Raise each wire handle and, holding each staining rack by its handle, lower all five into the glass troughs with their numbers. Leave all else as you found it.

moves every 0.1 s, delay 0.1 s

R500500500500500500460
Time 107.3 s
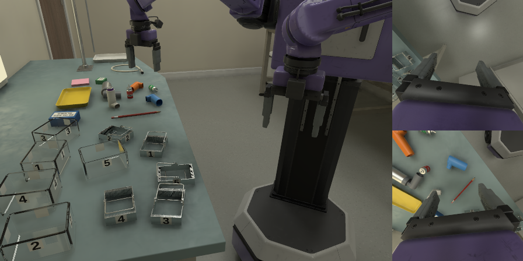C528 R454571495500600500591500459094e505493432 L552574387500600500591500459094e631493374

R502500492500499499460
R504500481500497497460
R506501463501495495466
R509502447501493493500
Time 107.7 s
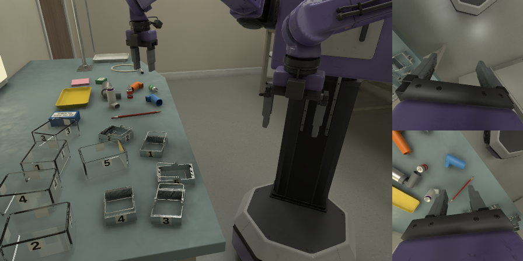C528 R455572490502600500592498461020e508494430 L552574387500600500591500459094e631493374

R511504435501491492500
R512506430500490491500
R512507429500490490500
R512508428499490490500
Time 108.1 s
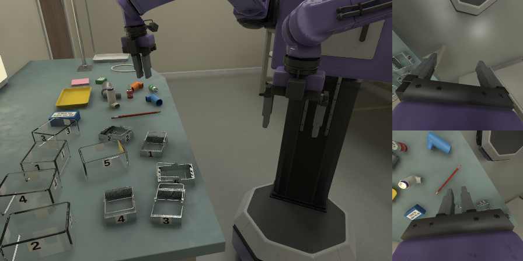C528 R458573469511599502595490471020e519496422 L552575387500600500591500459094e631493374

R512509428499490490500
R512509427499490490500
R512510427499490490500
R512511428498490490500
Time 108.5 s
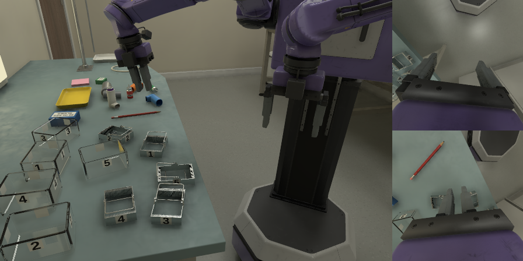C528 R462576446522598504596479481020e526499419 L552574387500600500591500459094e631493374

R512512428498490490500
R512513429498491490500
R512514429497491490500
R511515429497491490500
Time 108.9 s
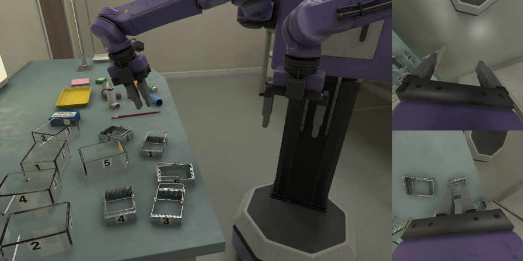C528 R466580424532595505595469492020e528502418 L552574387500600500591500459094e631493374

R511517429497491490500
R511518429496491490500
R512520430496491490500
R513521431496491490500
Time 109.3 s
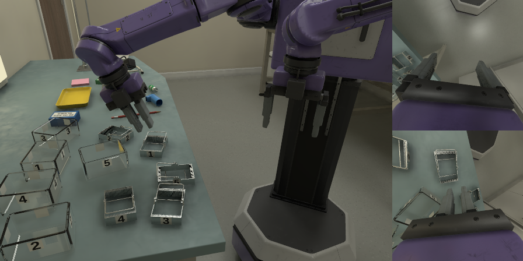C528 R469586401541591506591458502020e523508417 L552574387500600500591500459094e631493374

R512521440496492491500
R511520453496494493500
R508516470497496495500
R505509484
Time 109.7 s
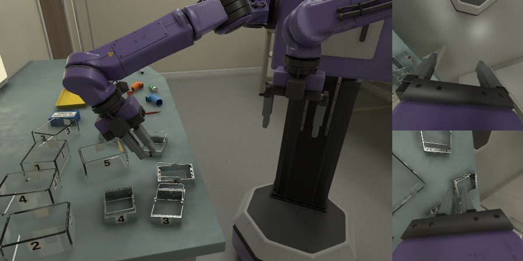C528 R473592385549587508586451511020e516517419 L552575387500600500591500459094e631493374

hold
hold
hold
hold
R503506501
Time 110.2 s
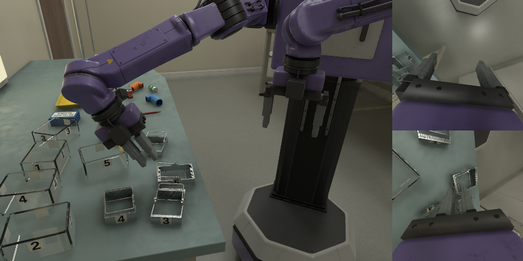C528 R474593383550587507586450512020e515518419 L552575387500600500591500459094e631493374

R506512501
R510519501
R512521501
R510518501
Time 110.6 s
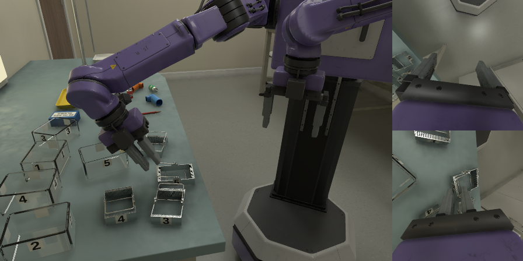C528 R476598384550587507586450512020e517520419 L552575387500600500591500459094e631493374

R508514501
hold
hold
hold
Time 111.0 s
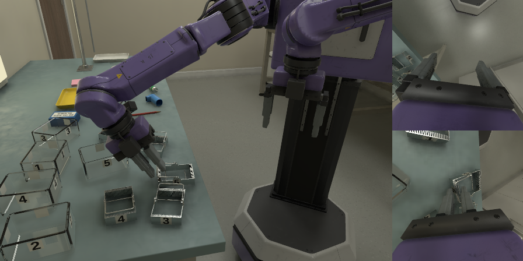C528 R478601384550587507586450512020e518521418 L552574387500600500591500459094e631493374

hold
R500500500499500500480
hold
hold
hold
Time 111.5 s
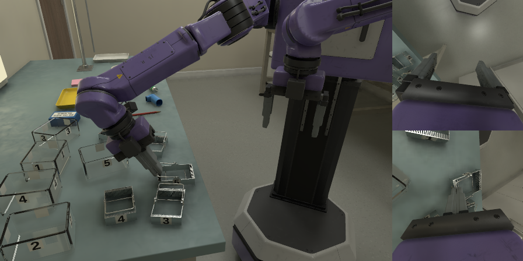C528 R478601384550587506586450512001e518521418 L552574387500600500591500459094e631493374

hold
Re496494502 Le500500500
Re490487504
Re486481507
Re484479509
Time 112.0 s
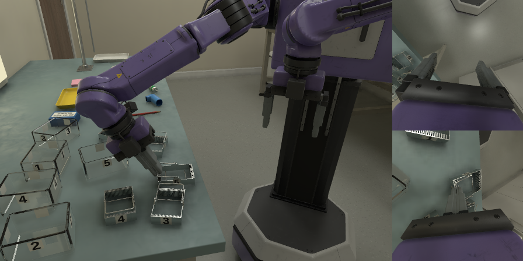C528 R478601384550587507586450512001e516518419 L552574387500600500591500459094e631493374

Re482479511
Re481481512
R501497499500500500500e485484510
R502493499e494486506
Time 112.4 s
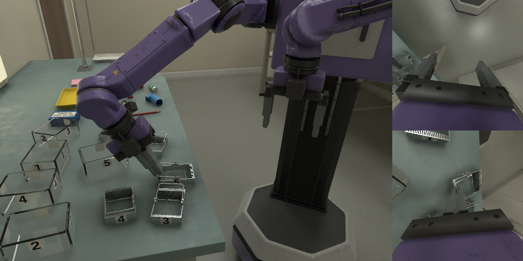C528 R478601384550587507586450512001e511512422 L552574387500600500591500459094e631493374

R504487500e502486501
R507482501
R510481501500500502500
R511483501499500505500
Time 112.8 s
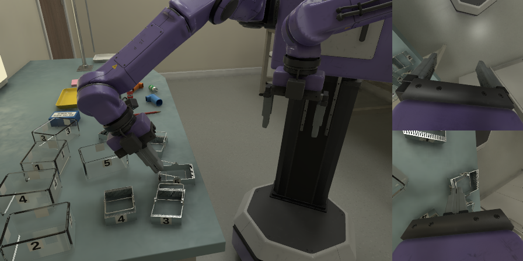C528 R479598384550587507586450512001e512507422 L552575387500600500591500459094e631493374

R511487501499500509500
R509490501498500514500
R508491501498500518500
R506490501498500521500
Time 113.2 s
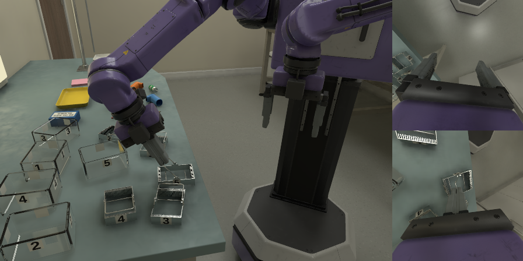C528 R483594384540591505591459513001e522499420 L552575387500600500591500459094e631493374

R505488501498500519500
R503485502498500515500
R502487502499500510500
R500491501
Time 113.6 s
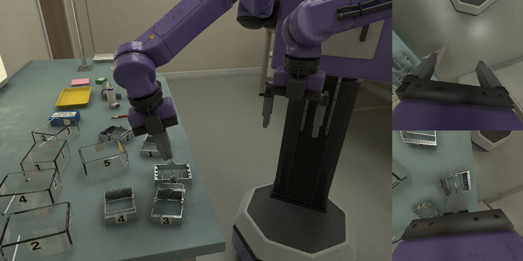C528 R484590385522598503597478513001e535492420 L552574387500600500591500459094e631493374

hold
R500498500
hold
hold
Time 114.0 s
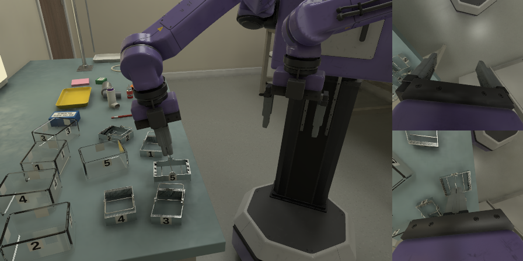C528 R484588385518598503597481514001e537492420 L552575387500600500591500459094e631493374

hold
R496490501500498500500
R489480503500495501500
R475468506500491503500e489485509
R461463511499488505500
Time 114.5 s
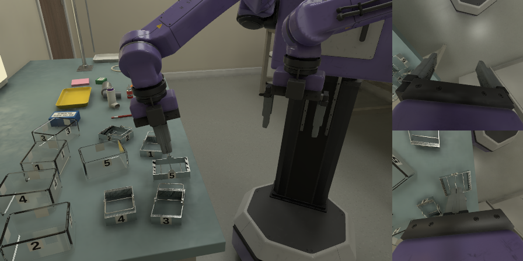C528 R482585385518598503597482516001e536490421 L552575387500600500591500459094e631493374

R448464514499486506500
R439470517499486506500
R434479518499485506500e468510504 L500500500
R432488519499485506500e468522499
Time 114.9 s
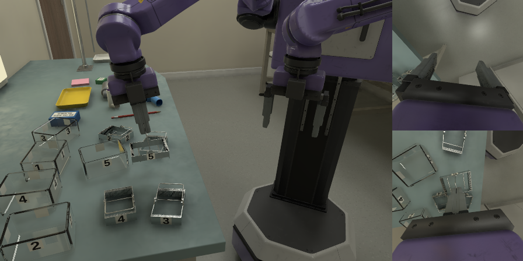C528 R466574389512599504594488531001e527487424 L552574387500600500591500459094e631493374

R438497517499486505500e472530496
R447503514499488505500e475530496
R460507511499491504500e481528496
R471508508499493503500e487523497
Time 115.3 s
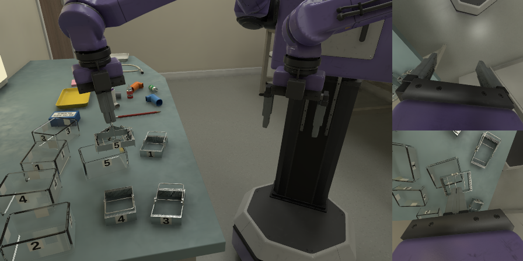C528 R447573394506600504589493544001e518496423 L552574387500600500591500459094e631493374

R483506504499496502500e493516498
hold
hold
hold
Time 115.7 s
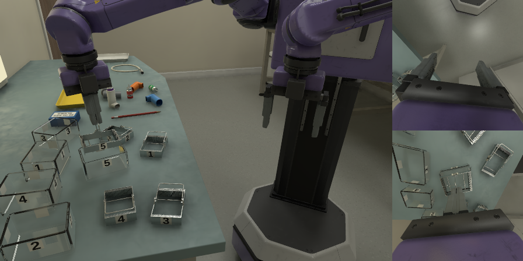C528 R441575396504600504587495548001e516500422 L552575387500600500591500459094e631493374

hold
R501505501499500500500
R501511502498500499500
R502519502
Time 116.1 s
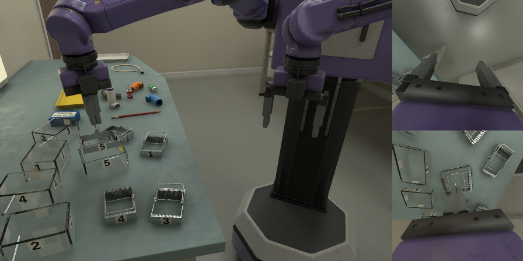C528 R441576396504600503587495549001e516500422 L552574387500600500591500459094e631493374

R501525501
R501529500
R500530500
R500527500
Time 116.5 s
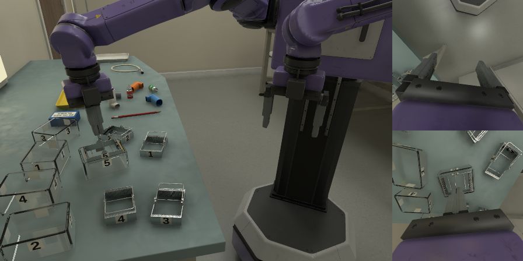C528 R442584396505600502587495549001e515504422 L552574387500600500591500459094e631493374

R500522500
R500516500
R500510500
R501506500
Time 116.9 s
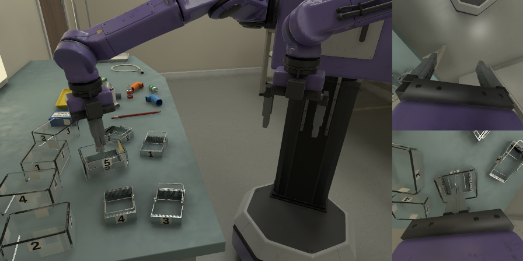C528 R442591396505600502587495549001e514508421 L552574387500600500591500459094e631493374

hold
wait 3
R500500500
hold
hold
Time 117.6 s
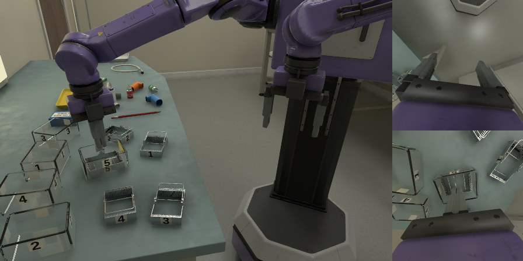C528 R442591396504600502587495549001e514508421 L552575387500600500591500459094e631493374

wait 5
R500500500500500500519
hold
hold
hold
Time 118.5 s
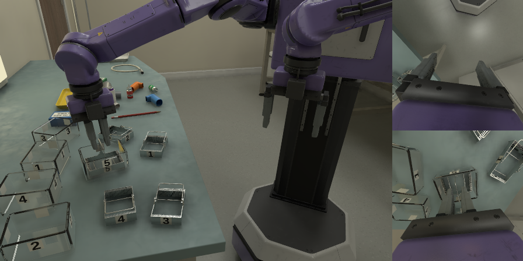C528 R442591396504600502587495549020e514508421 L552574387500600500591500459094e631493374

R500498500
R500493500
R499488499
R500483497498495499500
R502481494497490499500
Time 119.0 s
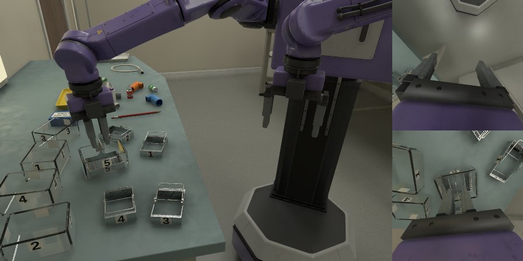C528 R441589396504600502587495549020e514506421 L552574387500600500591500459094e631493374

R506483487496483499500
R510487479495479500500
R513493473494477500500
R514497470494476501500
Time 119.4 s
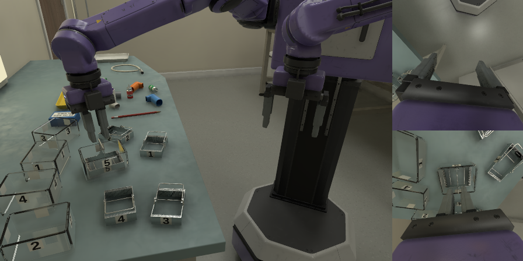C528 R443584392505600498577497563020e515503422 L552574387500600500591500459094e631493374

R514501470494476501500
R515503470494476501500
R515504470494476501500
R515505470493476501500
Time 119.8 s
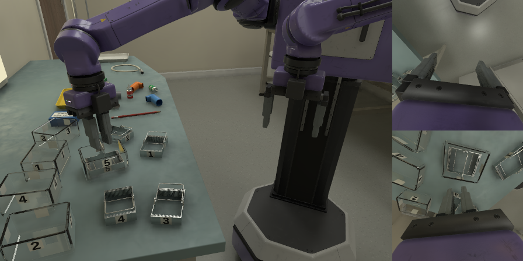C528 R448584383506600493558502581020e516503421 L552574387500600500591500459094e631493374

R514505470493476502500
R514505470493476502500
R514505470493476503500
R515506471493476503500
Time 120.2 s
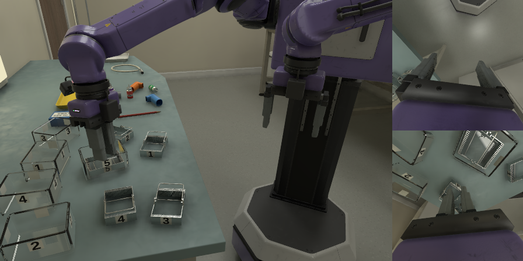C528 R452586373506599488534509593020e517504421 L552574387500600500591500459094e631493374

R515507470493476503500
R515507471494476504500
R514507470493476504500
R514507471493477504500
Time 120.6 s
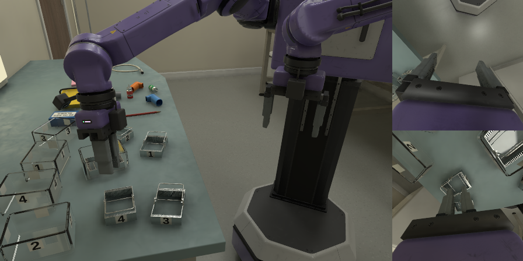C528 R457588364507598483508517598020e517506420 L552574387500600500591500459094e631493374

R514509471493477504500
R513510473494478505500
R511511478494481504500
R507510484495485503500
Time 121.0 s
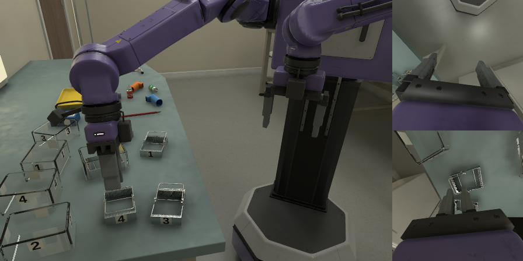C528 R461591355507597478483523596020e516510420 L552574387500600500591500459094e631493374

R504507491497491502500
hold
hold
hold
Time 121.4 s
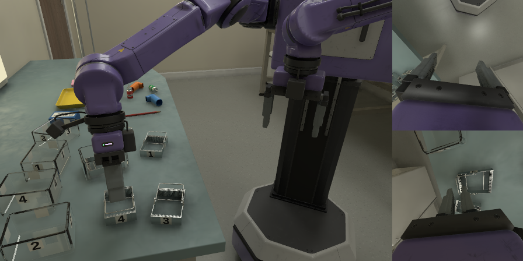C528 R463593352508597475472526593020e516511420 L552574387500600500591500459094e631493374

hold
R500500500
R501506498
R501512497
R502519495
